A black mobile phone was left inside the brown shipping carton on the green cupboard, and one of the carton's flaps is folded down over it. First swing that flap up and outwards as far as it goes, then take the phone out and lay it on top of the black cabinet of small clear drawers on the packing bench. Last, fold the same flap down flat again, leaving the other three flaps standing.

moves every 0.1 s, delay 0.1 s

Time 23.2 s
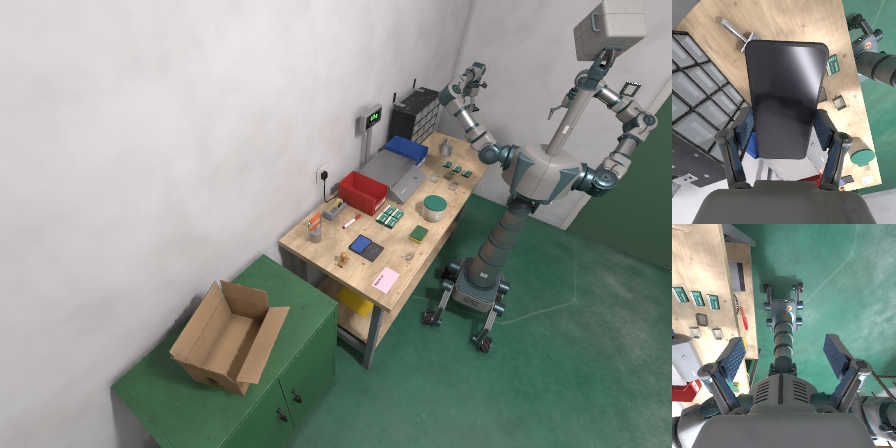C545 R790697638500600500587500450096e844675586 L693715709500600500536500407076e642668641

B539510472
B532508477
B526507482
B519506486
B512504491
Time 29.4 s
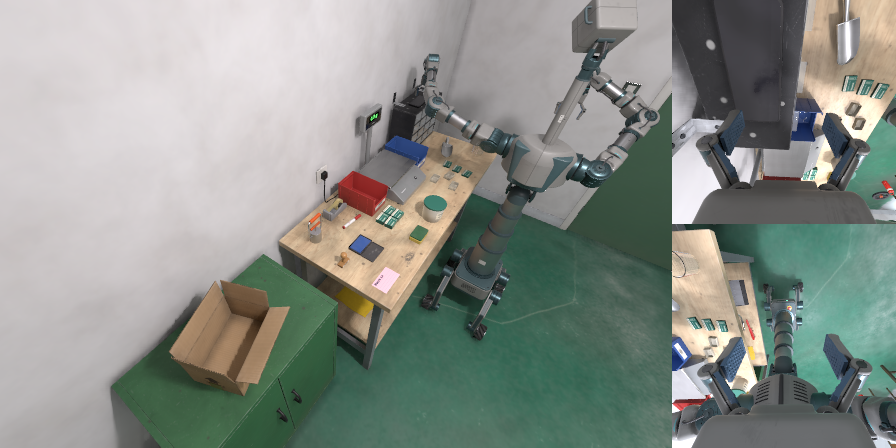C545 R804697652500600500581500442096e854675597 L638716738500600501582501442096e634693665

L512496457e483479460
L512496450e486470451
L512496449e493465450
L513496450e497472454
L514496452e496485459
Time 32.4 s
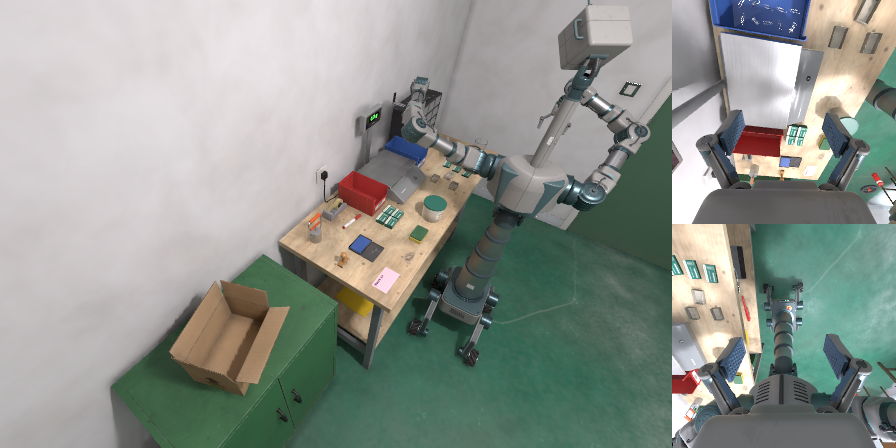C545 R763697611500600500586500449096e819675562 L602714648500600500586500449096e588677574

B438502513
L501498497 B436502514
B435502514
B433502514
B431502515
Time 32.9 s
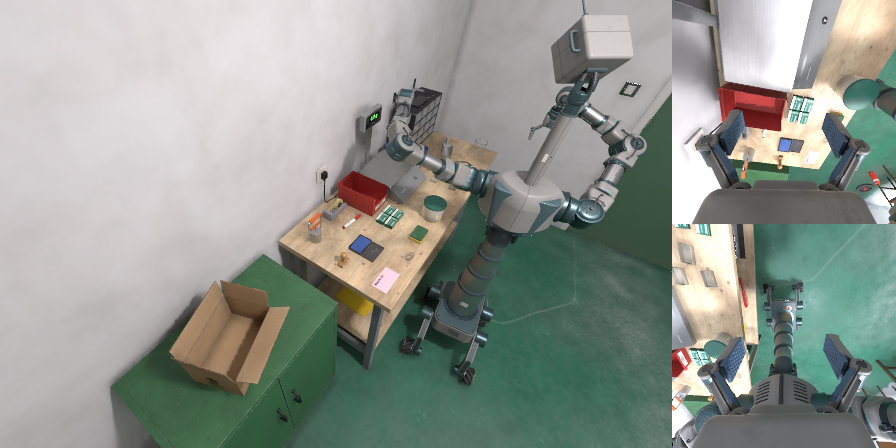C545 R740697583500600500589500454096e799675538 L578714612500600500589500454096e568677538

B430502515
B429502515
B427502516
B427502516
B427502516
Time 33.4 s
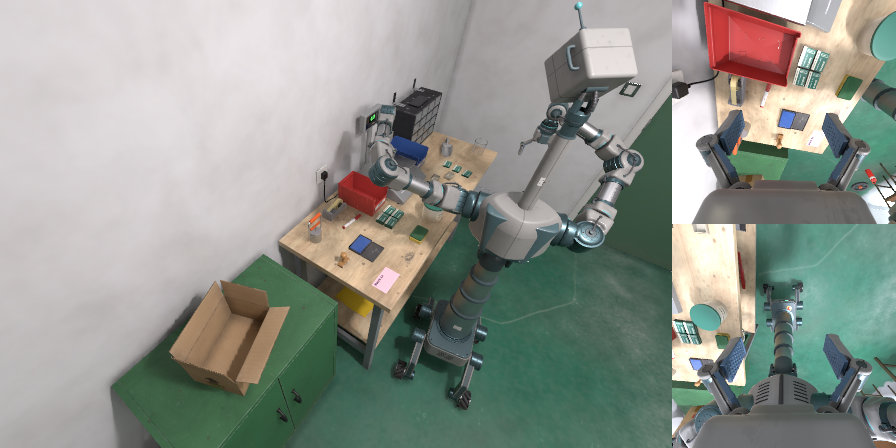C545 R718697555500600500591500458096e778675510 L555714575500600500591500459096e547677496

B426502516
B425503516
B425503516
B426502516
B427502516
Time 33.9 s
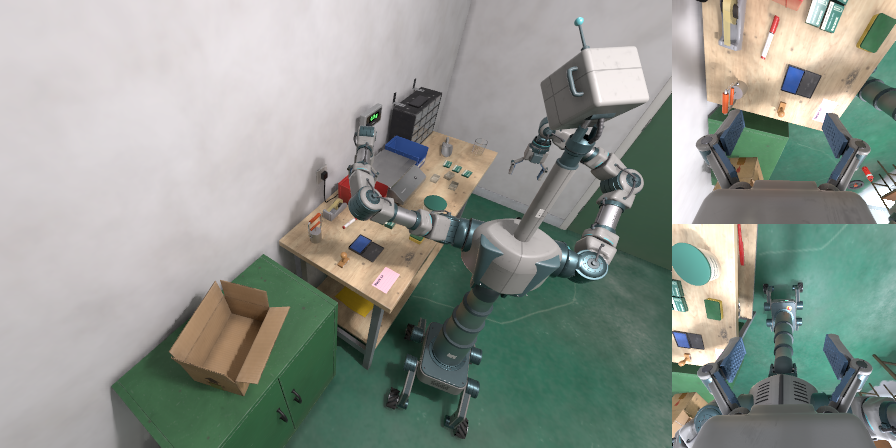C545 R693697516500600500594500465096e757675479 L528714525500600500594500465096e527677451

B427502515
B428502515
B429502516
L501498498 B430502515
B431502514
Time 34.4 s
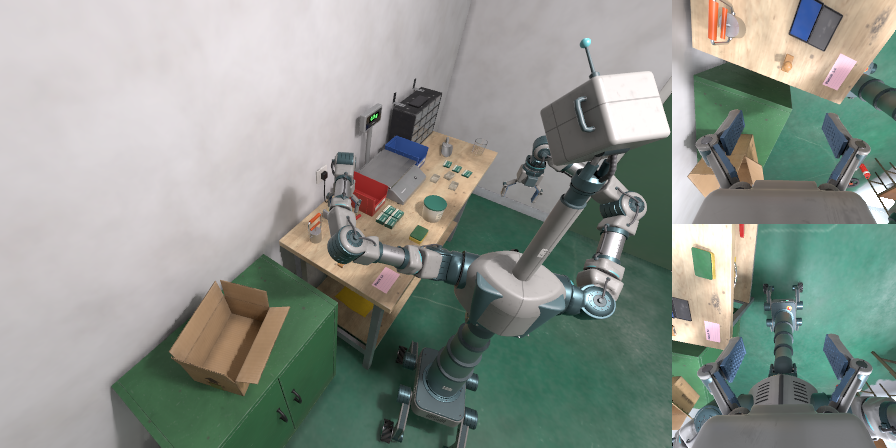C545 R672697481500600500596500470096e739675448 L508714480500600500596500471096e511677406

B433502514
B435502514
B437502514
B439502513
B441502513
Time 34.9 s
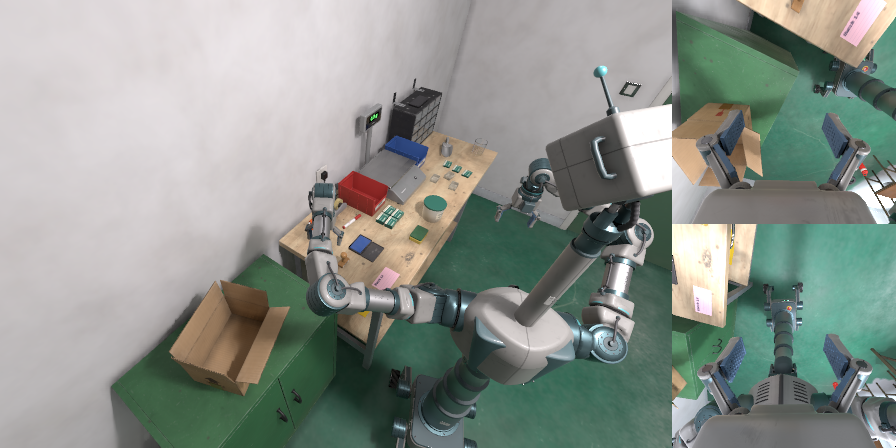C545 R656697448500600500597500476096e723675418 L491714438500600500597500476096e499677364

B444502512
B446502511
B449502511
B452501511
B455501510
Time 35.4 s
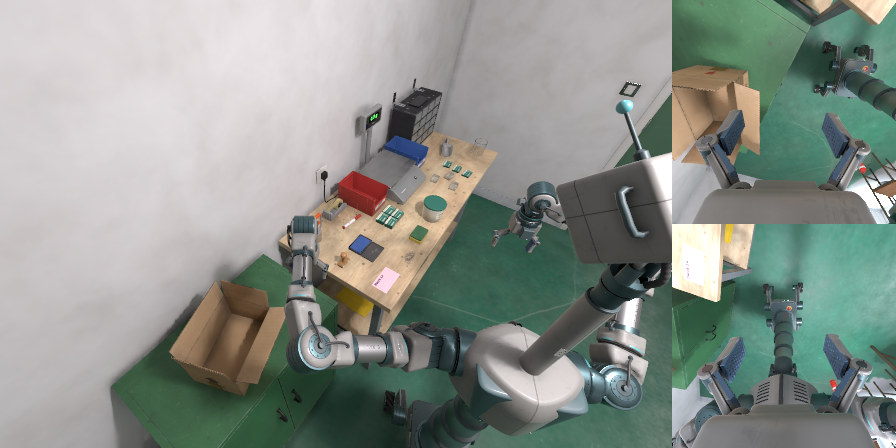C545 R643697420500600500598500480096e712675392 L479714403500600500598500480096e490677328

B458501509
B462502508
B465502507
B468501507
B472501506
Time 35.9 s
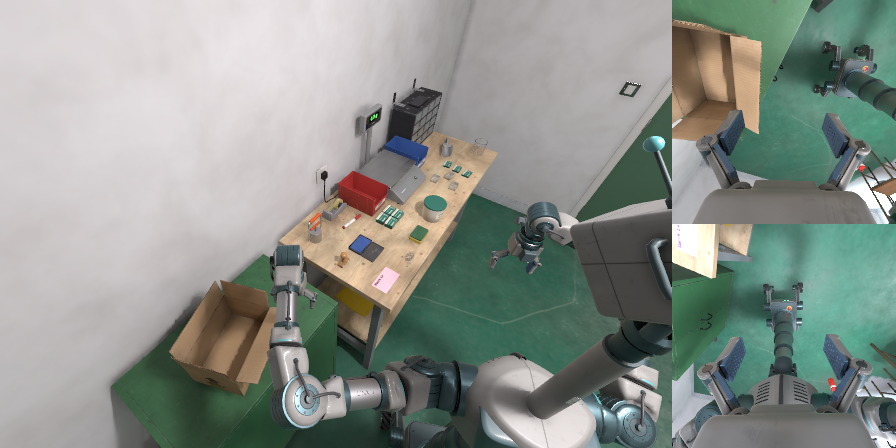C545 R635697400500600500599500483096e704675373 L472714377500600500599500484096e485677301

B476501505
B480501504
B483500504
B487500503
B491500502
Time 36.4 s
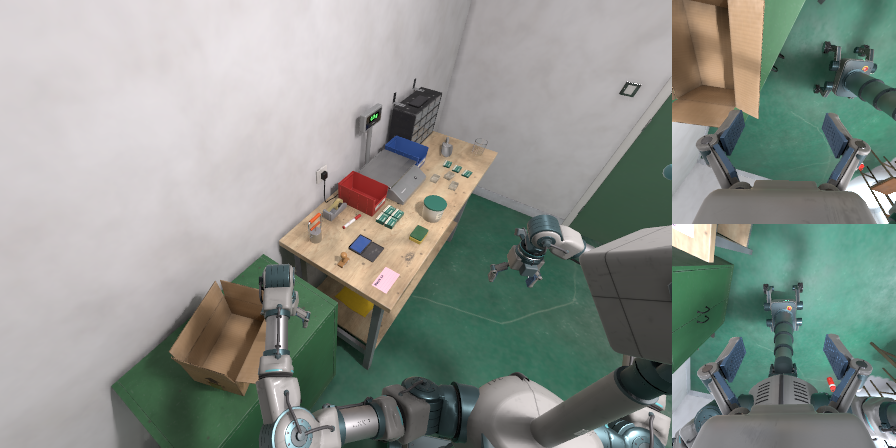C545 R631697389500600500599500485096e700675363 L468714363500600500599500485096e482677286

B495501501
hold
hold
hold
hold
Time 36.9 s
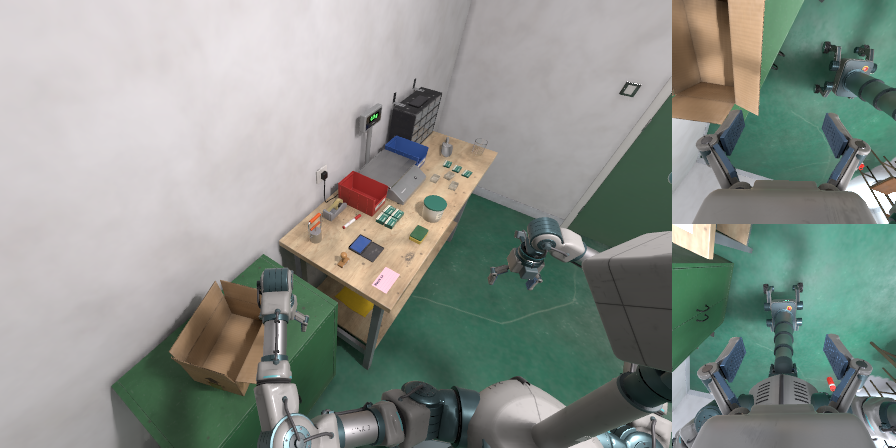C545 R630697387500600500599500485096e699675360 L468714361500600500599500486096e482677283

hold
L503511499502502507477
L504525501503503513460
L504528502503504515460
L504527502504504516460
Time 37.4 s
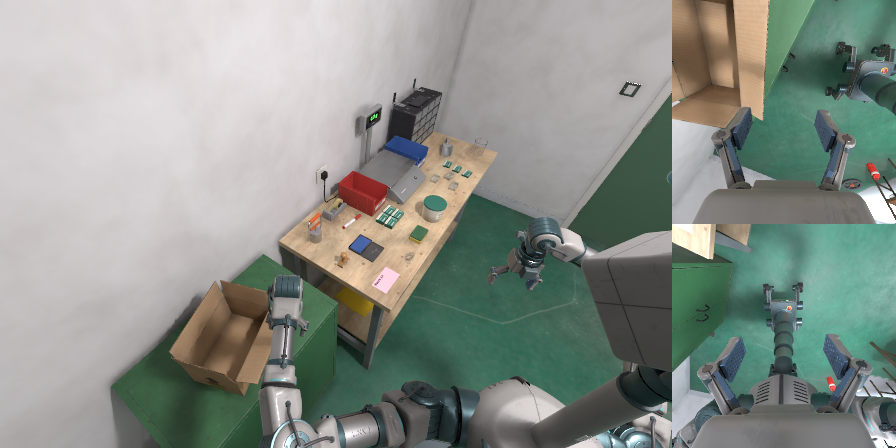C545 R630697387500600500599500485096e700675360 L468722362487599503598513483070e482678281

L505528502504504516465
L505528502504503515465
L504528502504503515500
L504525501503504514500
L504514500502503509500
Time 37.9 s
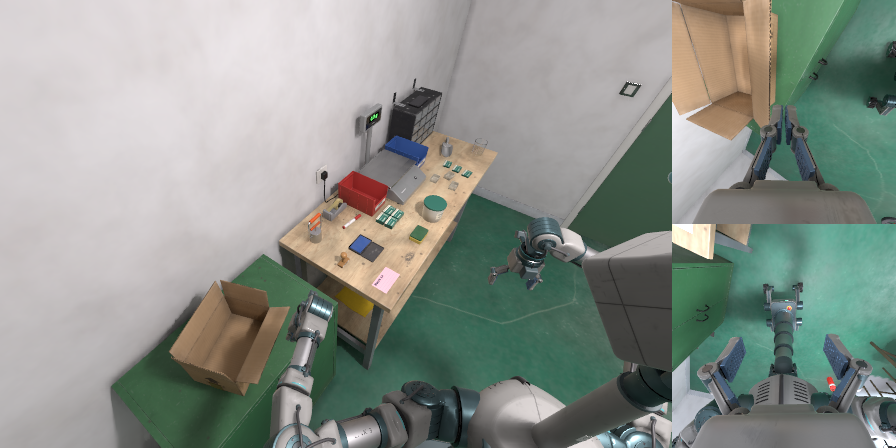C545 R630697387500600500599500485096e700675360 L470739363459591511588542478003e484678278

L502503500
hold
hold
hold
hold
L498511499
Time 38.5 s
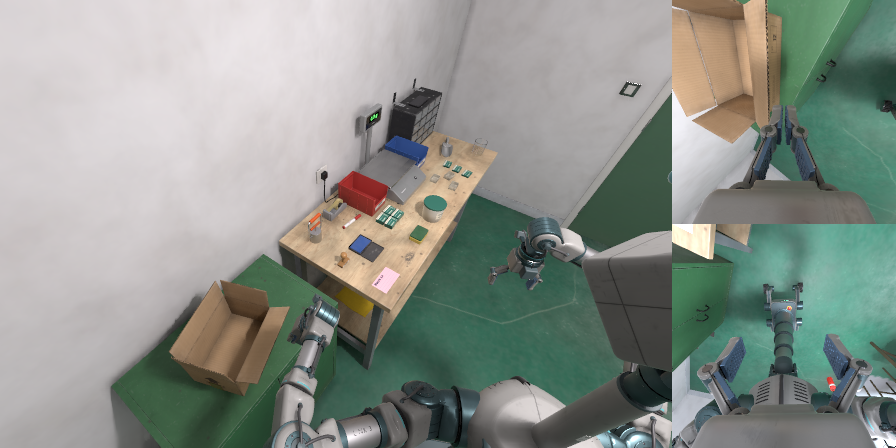C545 R630697387500600500599500485096e699675360 L471741364455588513585547477003e483678279

L495524500500500501500
L494528501501500502500
L494527500
L494527500501501501500
L493526501500501502500
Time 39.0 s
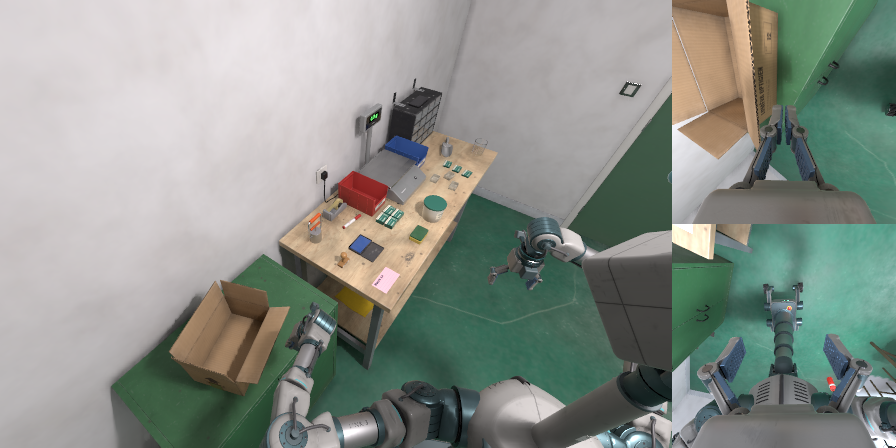C545 R630697387500600500599500485096e699675360 L467755365453587513584549477003e481680282

L488525502
L483521504
L483505504501500500500
L484487503
L485475502e502500495
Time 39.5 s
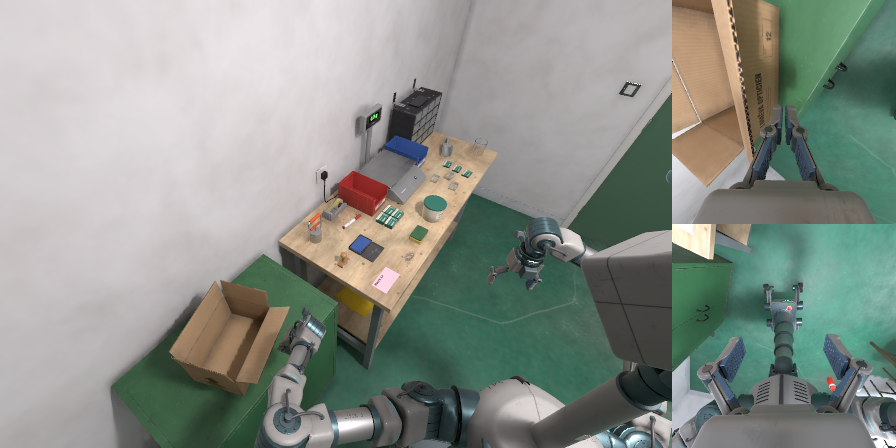C545 R630697387500600500599500485096e699675360 L459765367452587513584550477003e478683287

L486471503500500498500
L483471504499500495500
L480474505498500492500
L477478506497500491500
L474482507497500490500
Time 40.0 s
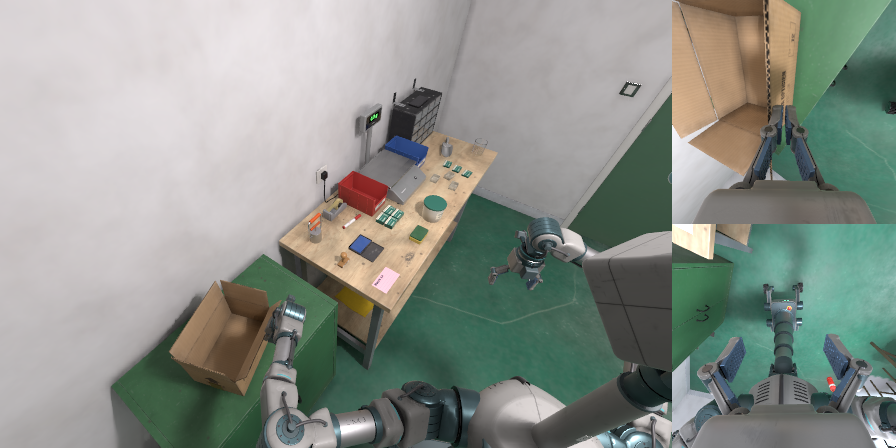C545 R631697387500600500599500485096e700675360 L449751370461591511588541476003e479682285

L471488507497500490500
L470494507497500491500
L470499507497500491500
L470504507497500491500
L472510507498500491500
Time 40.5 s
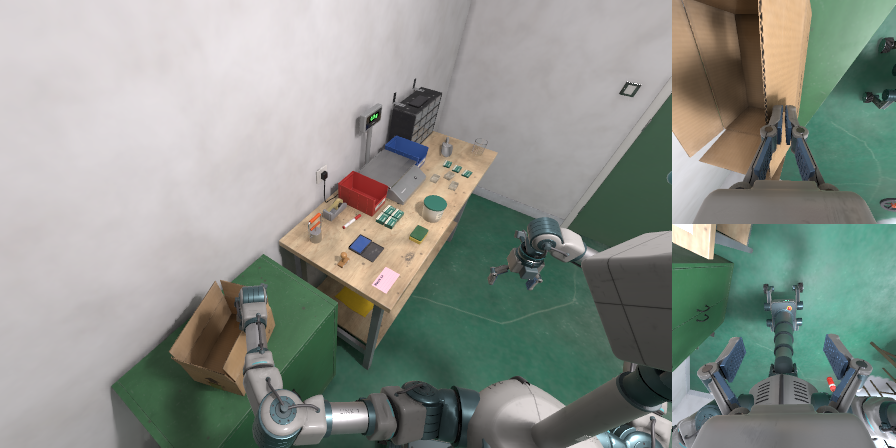C545 R630697387500600500599500485096e700675360 L432748374480598505594521473003e475687295

L475515506498499491500
L478520505497499491500
L482524504497500491500
L489523502498500494500
L495520500499500498500
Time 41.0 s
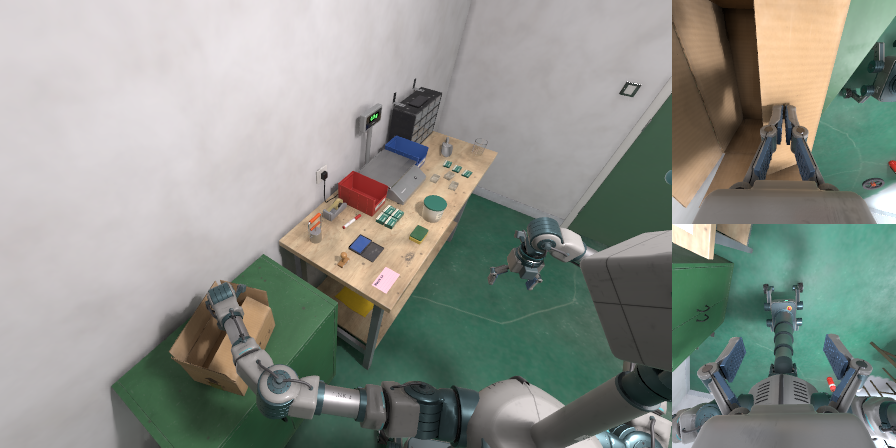C545 R630697387500600500599500485096e700675360 L419759378500600501596501473003e471700313

L498514498
L501509498
L502503498
hold
hold
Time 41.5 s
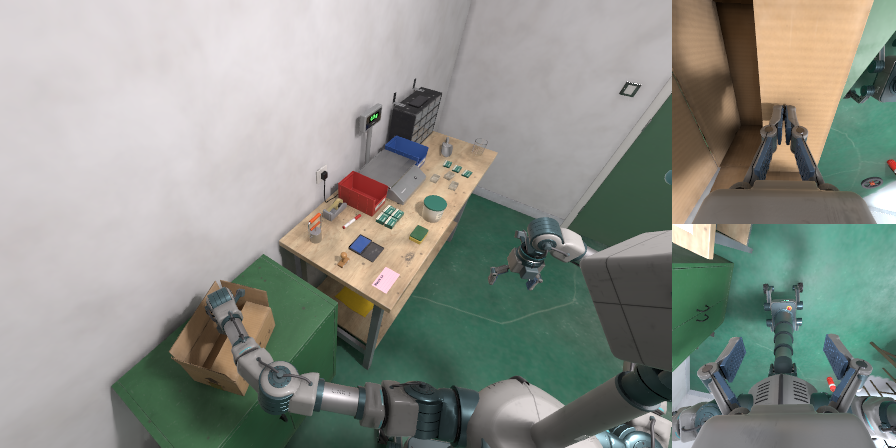C545 R630697387500600500599500485096e700675360 L418765378500600501596500473002e470704316

hold
L503487498
L505473498499500500527
L510460496
L516453494500500500540
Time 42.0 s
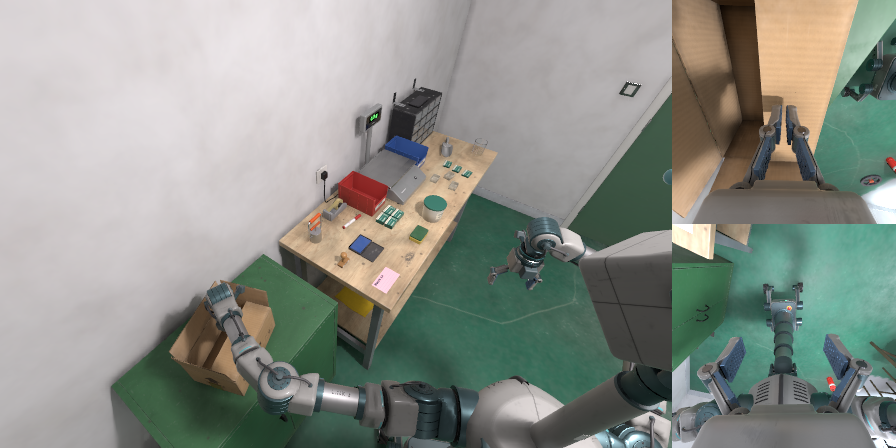C545 R630697387500600500599500485096e700675360 L419758378500600499596500473011e470702315

L518449493501500500540
L518449493500500500540
L518450493500500499540
L517454494e503486501
L511471497e503488503
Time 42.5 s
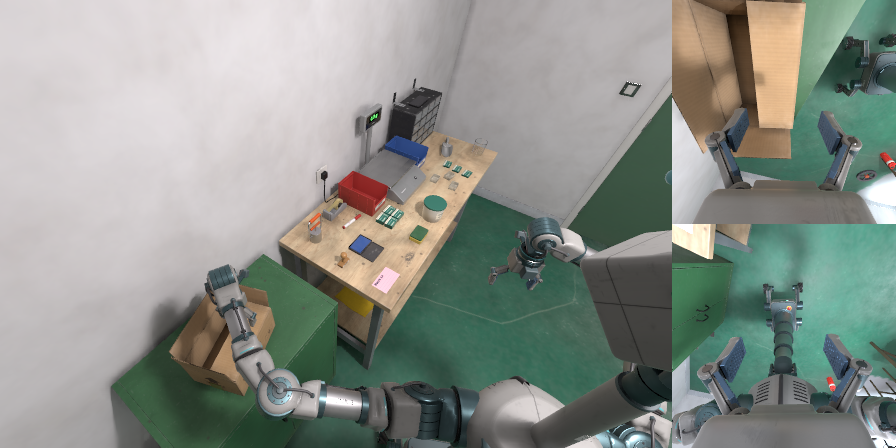C545 R630697387500600500599500485096e700675360 L428733376500600500596500473087e472695309

hold
hold
L501499498
hold
hold
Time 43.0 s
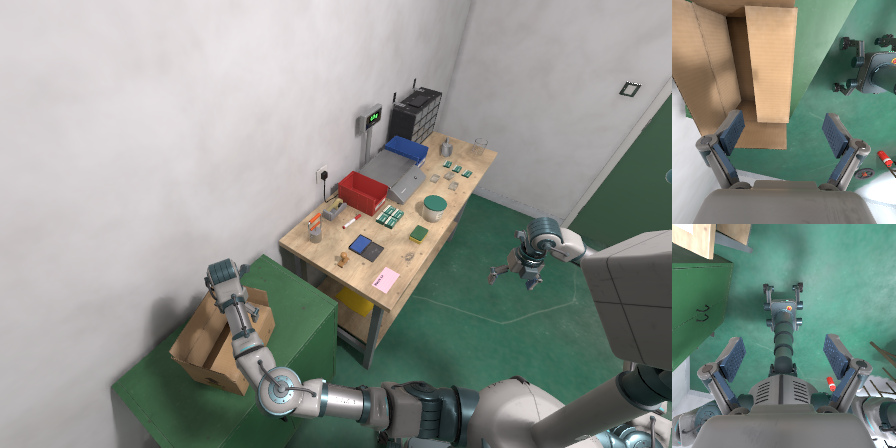C545 R630697387500600500599500485096e700675360 L430726375500600500596500473096e473691309

hold
hold
hold
hold
hold
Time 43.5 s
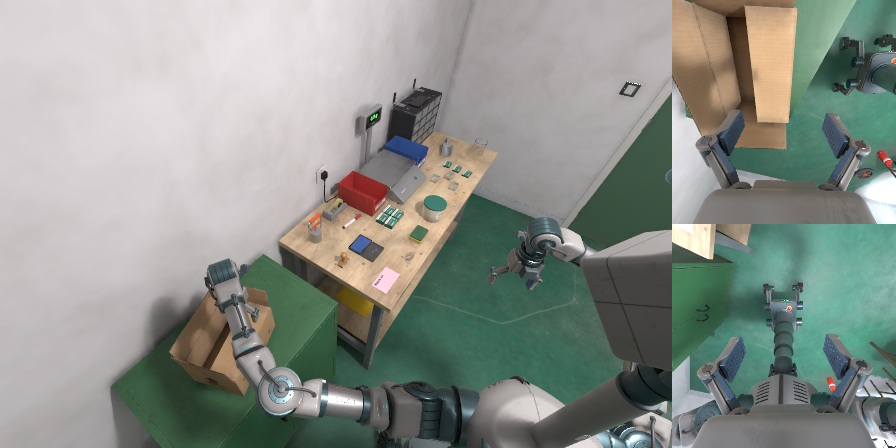C545 R630697387500600500599500485096e700675360 L430726375500600500596500473096e472691309

hold
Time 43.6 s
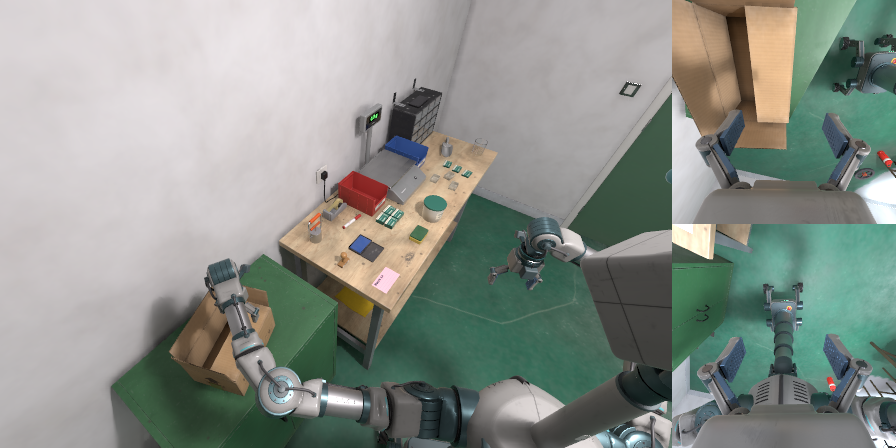C545 R630697387500600500599500485096e700675360 L430726375500600500596500473096e472691309

hold
hold
hold
hold
hold
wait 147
done
